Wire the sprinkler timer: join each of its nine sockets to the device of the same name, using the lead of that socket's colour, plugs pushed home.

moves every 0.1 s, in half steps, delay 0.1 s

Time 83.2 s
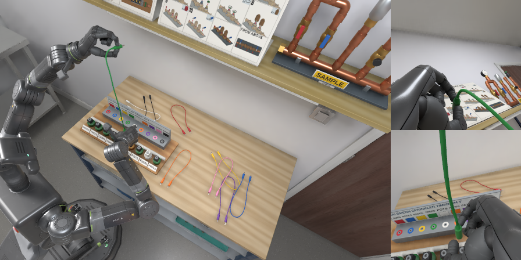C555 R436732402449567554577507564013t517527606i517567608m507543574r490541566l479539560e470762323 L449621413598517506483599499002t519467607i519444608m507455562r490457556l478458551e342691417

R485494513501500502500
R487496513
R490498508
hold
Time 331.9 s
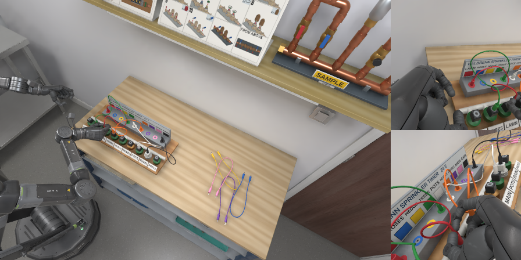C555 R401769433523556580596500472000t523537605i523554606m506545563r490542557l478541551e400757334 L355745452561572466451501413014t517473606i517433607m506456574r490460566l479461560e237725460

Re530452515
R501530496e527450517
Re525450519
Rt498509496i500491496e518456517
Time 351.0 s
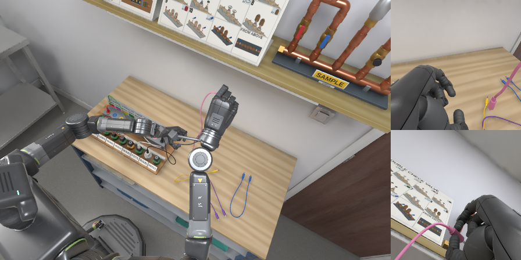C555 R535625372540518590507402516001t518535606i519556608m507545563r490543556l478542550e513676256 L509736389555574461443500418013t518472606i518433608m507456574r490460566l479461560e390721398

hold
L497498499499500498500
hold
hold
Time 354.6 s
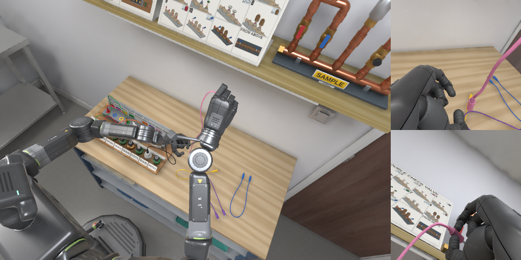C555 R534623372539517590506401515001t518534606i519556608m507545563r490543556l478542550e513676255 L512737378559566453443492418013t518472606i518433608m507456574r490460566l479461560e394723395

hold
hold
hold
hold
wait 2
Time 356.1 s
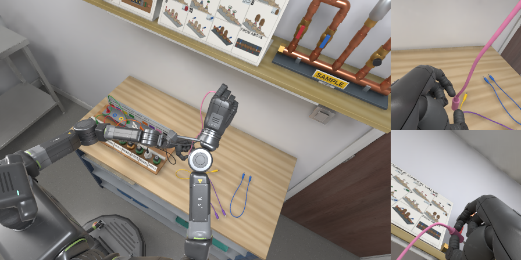C555 R534623372540517590507401515001t518534606i519556608m507545563r490543556l478542550e513676255 L518738375558567454443493418013t518472606i518433608m507456574r490460566l479461560e399723391

hold
hold
hold
L496498501502500499500t499495500i500505500
L497496503503500501500
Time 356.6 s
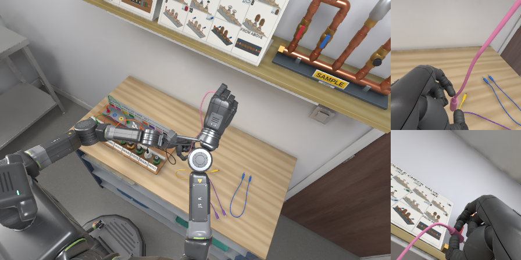C555 R534623372539517590506401516001t518534606i519556608m507545563r490543556l478542550e513676255 L518737375558567454443493418012t518472606i518433608m507456574r490460566l479461560e399723391

Lt500496500i500505500
Li500505500
Lt500499500i500505500
Lt500498500i501505500
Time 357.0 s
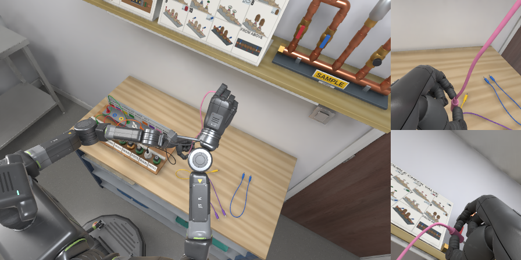C555 R534623372539517590506401516001t518534606i519556608m507545563r490543556l478542550e513676255 L518737376558568455443493418004t518467607i518440608m507456574r490460566l479461560e400722391

Lt500497500i501505500
Lt500500499i500502499
Lt501495496i501506496m500500498r500500498l500500498
Lt502490494i502509493m500500497r500500497l501500497 B498503500
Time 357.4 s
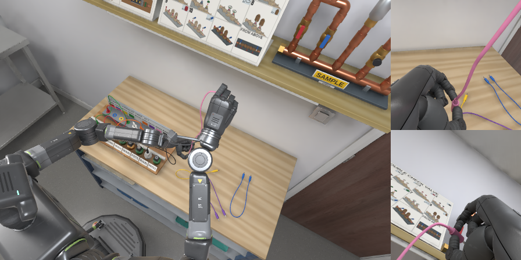C555 R534623372539517590506401516001t518534606i519556608m507545563r490543556l478542550e513676255 L518737376558568455443493418002t517467607i518443608m507456574r490460566l479461560e400722391

Lt501488494i502510494m500500497 B490513500
Li502512494m500500497r500500497l501499497 B481526500
Lt501489495m500500497r500500497 B472536500
Lt501491497i501510495m500500497l500500498 B468542500
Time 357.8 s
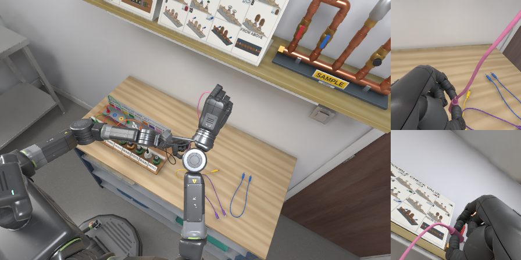C555 R527624372539517590507401515001t518534606i519556608m507545563r490543556l478542550e507676256 L511738376557568454443493418000t517465605i520444608m507456570r490460562l479460556e393722392

Lt502495498i499506496m500500497r500500497l500500498 B468542500
Lt501496499i499505497m500500497l500500498 B472537500
Lm500500497r500499497l500499498 B480527500
Lm500500497l500499498 B490513500
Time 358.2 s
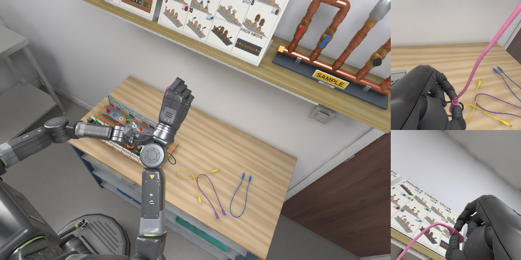C555 R501622373540517590506401516001t518534606i519556608m507545563r490543556l478542550e485676256 L486736377558567454443494418001t518466606i518444608m507456567r490460559l479460554e371722392

Lt501495498m500500497r500499498l500499498
hold
Lm500499498r500499499l500499499
R490494501500500500500 Li501506496
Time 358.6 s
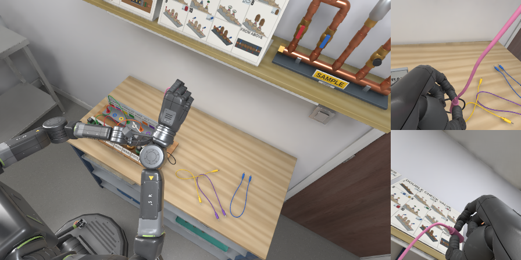C555 R503624373540517590507401515001t518534606i519556608m507545563r490543556l478542550e481676256 L486738377558568455443493418001t518466606i518444608m507456563r490459557l478459552e367722392

Lt500494497i501507496r500499499
Lt501494497r499499499
Lt501493497
Lr500499499
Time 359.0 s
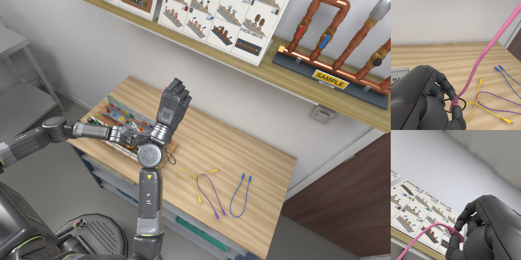C555 R500623373540517590507401515001t518534606i519556608m507545563r490543556l478542550e481676257 L485737377558568455443493418001t518466606i519444608m507455562r490458556l478458551e367722393

hold
Li502508496
hold
Li502508495
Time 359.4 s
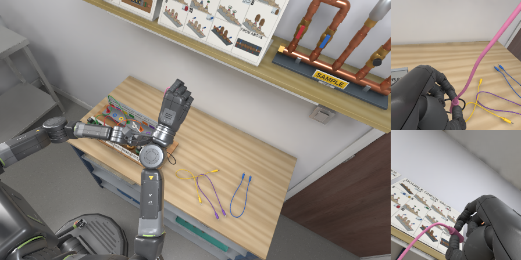C555 R502623373540517590507401515001t518534606i519556608m507545563r490543556l478542550e481676257 L486737377558568454443493418001t518466606i519444608m507455562r490457556l478458551e367722392

R494502502498500501500 L495498504500498500500t501492497
R499512504496498506500 L493498511500496500500
R504528507493496511500 L490498520500490500500t501492496i501509495
R508544512489494516500 L485498532502484499500
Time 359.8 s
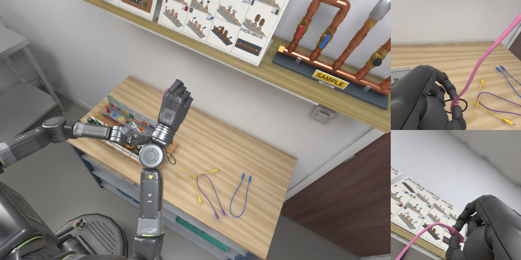C555 R502625374538520590509402517001t518534606i519556608m507545563r490543556l478542550e480675256 L485737378559568456445493417001t518466606i520444608m507455562r490457556l478458551e367722393

R510560518484492522500 L482500542503480501500
R512572523480492528500 L479500551503476501500
R514582525478492530500 L478500556503474501500
R514584525478494530500t500506498i501493496e490474501 L477500558503472503500
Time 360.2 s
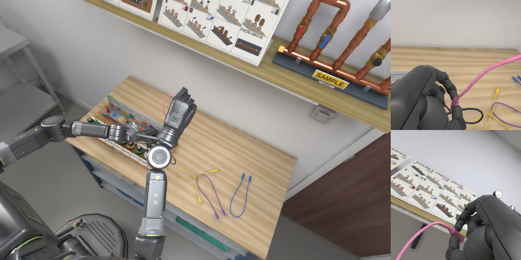C555 R505640378529536589525408530001t518534606i519556608m507545563r490543556l478542550e480675255 L482738388564569466459494409001t518466606i520444608m507455562r490457556l478458551e364723394

R516584524477494531500t500505498i501494496e487470504 L477500558503472503500
R516580524477496533500t500506497i501493496e485466513 L478498556503472501500
R516584524477498533500t501507496i502492495e485468520 L478500556503472501500
R514582525479498532500t501506497i502493496e487474525 L479498557503474503500
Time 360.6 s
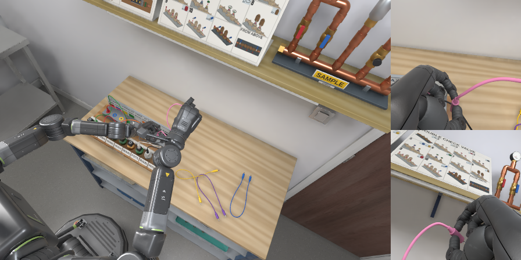C555 R508658383515555582543421544001t517534606i519556608m507545563r490543556l478542550e478670256 L478738401568570481477495403001t518466606i520444608m507455562r490457556l478458551e363723395

R514584523479500532500i501494497e495490531 L478502560503472503500
R513584521477500531500t501505498e501504535 L477500558503472503500
R508586516478498530500e508520531 L478500554503474501500
R498590507482496529500 L479504551501474502500
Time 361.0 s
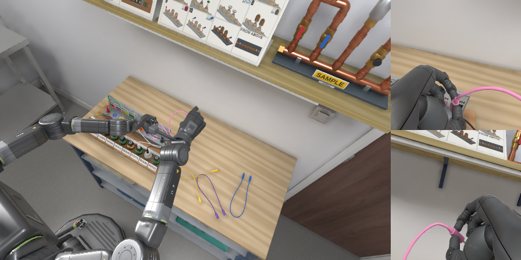C555 R512677387500569573558441556001t518534606i519556608m507545563r490543556l478542550e477667262 L474739413569572496497497400001t518466606i520444608m507455562r490457556l478458551e363721396

R490592495485494530500 L481512544501472504500
R480594485487492530500 L485522532501472504500
R474596479490490527500 L492536520501472504500e523504482
R470598474489488525500 L495548510501472504500e528510476
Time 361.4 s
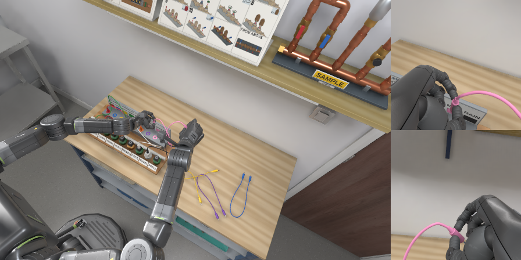C555 R509697386482574565566460564001t518534606i519556608m507545563r490543556l478542550e480675263 L471743423567574509516497401001t518466606i520444608m507455562r490457556l478458551e364721395

R468598475489488525500 L496554501503472503500e530518469
R467598475487490525500 L496560499501474502500e533520466
R468596475487490523500 L496558499501476502500e529514467
R468596475487490523500 L496552499501480502500e529506472
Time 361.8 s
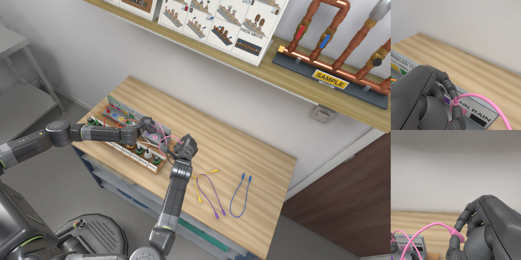C555 R503718380464574557567478571001t518534606i519556608m507545563r490543556l478542550e484686260 L471755424562575522535499406001t518466606i520444608m507455562r490457556l478458551e370724389

R469598477486492521500 L497548497501486502500e522502478
R472592478485494520500 L497542499e519496487
R475580481488494515500 L497538499500496500500e511498490
R481566487490496509500 L496530501t502492497i500509494
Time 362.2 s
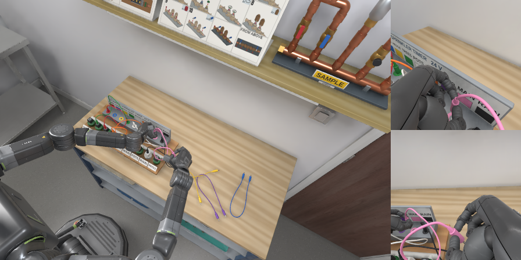C555 R497738375450572547565495576001t518534606i519556608m507545563r490543556l478542550e485695258 L471765424559575528543500410001t518466606i520444608m507455562r490457556l478458551e374725385

R489550491494498506500 L496524499
R492530496 L497516499
R495514497 L497508499
hold
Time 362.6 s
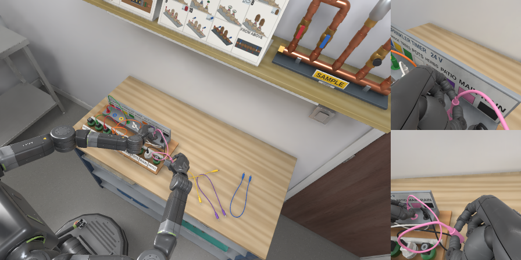C555 R495748373446572544564500577001t518534606i519556608m507545563r490543556l478542550e485700258 L471770424559575528544500410001t519466606i519444608m507455562r490457556l478458551e375727384

hold
hold
R498496501 L496498499
hold
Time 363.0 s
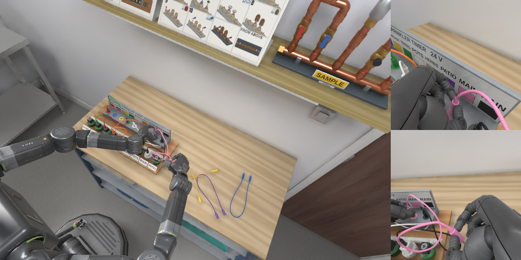C555 R495748373446572544564500577001t518534606i519556608m507545563r490543556l478542550e485700258 L471770424559575528544500410001t519466606i519444608m507455562r490457556l478458551e375727384

hold
L499502503506500500500
L501506504513502500500
L501508502513502502500
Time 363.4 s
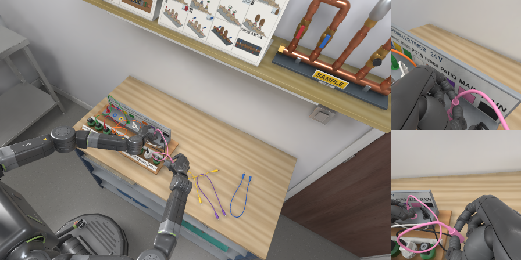C555 R495748373446572544564500577001t518534606i519556608m507545563r490543556l478542550e486700258 L471771424559575530543502410001t519466606i519444608m507455562r490457556l478458551e375727383

L498506501511500501500
L496506501t501490496i502510494
L496506501t501489495i503511493
L496506501
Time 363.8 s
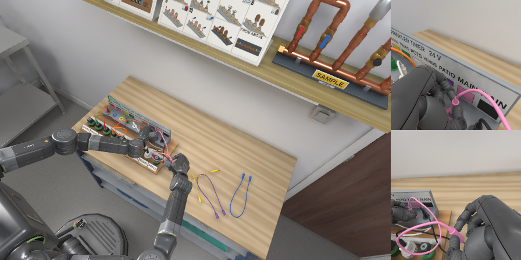C555 R495748373446572544564500577001t518534606i519556608m507545563r490543556l478542550e485700258 L472773425558573534543508410001t519466606i519444608m507455562r490457556l478458551e376728381

hold
hold
hold
L496496499
L496488499500500500500
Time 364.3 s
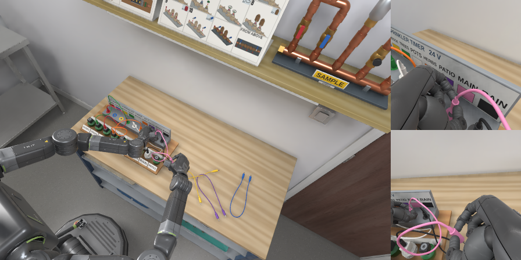C555 R495748373446572544564500577001t518534606i519556608m507545563r490543556l478542550e486700259 L472773425558574534543508410001t519466606i519444608m507455562r490457556l478458551e377728381

hold
L498492501
L497496499501502497500
hold
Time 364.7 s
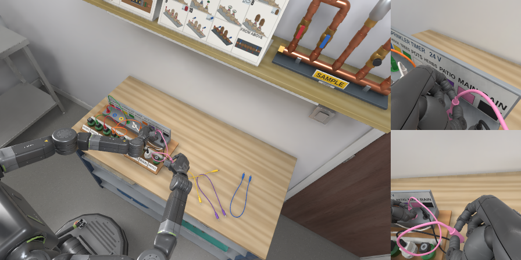C555 R495748373446572544564500577001t518534606i519556608m507545563r490543556l478542550e486700259 L471772425558574534544508410001t519466606i519444608m507455562r490457556l478458551e377728381

hold
hold
L498496501502500499500
L498496501504500499500
L498500501
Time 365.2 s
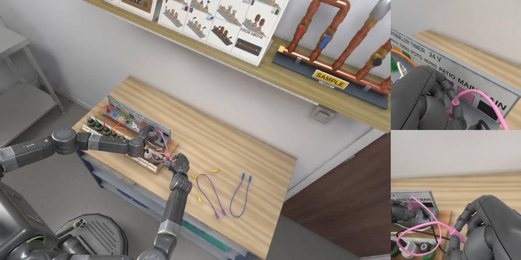C555 R495748373446572544564500577001t518534606i519556608m507545563r490543556l478542550e485700258 L471772425558574534543508410001t519466606i519444608m507455562r490457556l478458551e376728382

L496504501
L496506501
L496506499
L496506499
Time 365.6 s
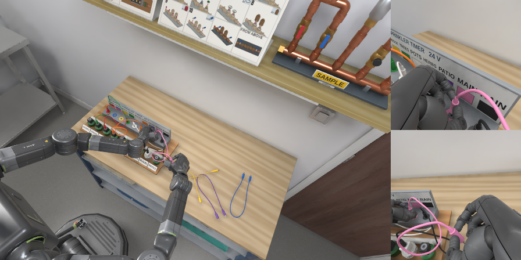C555 R495748373446572544564500577001t518534606i519556608m507545563r490543556l478542550e485700258 L472772425558573535543509410001t519466606i519444608m507455562r490457556l478458551e377728381

hold
L496502501
hold
hold
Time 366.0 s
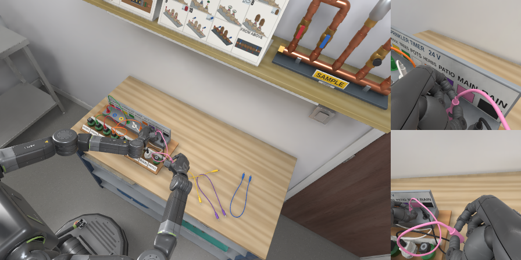C555 R495748373446572544564500577001t518534606i519556608m507545563r490543556l478542550e486700259 L472773425558574535543509410001t519466606i519444608m507455562r490457556l478458551e377729381

L494508500503502495500t500489495i503512492
L491514499
L491518499
L491518499
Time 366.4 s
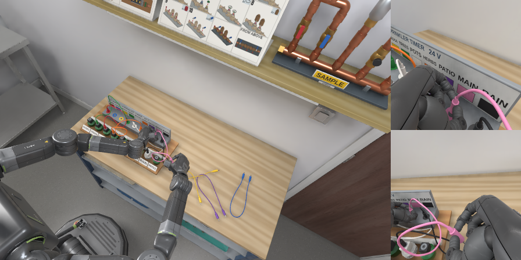C555 R495748373446572544564500577001t518534606i519556608m507545563r490543556l478542550e486700259 L472774425559573535543509410001t519465606i519444607m507455562r490457556l478458551e376729381

L492518501
L492516501
hold
hold
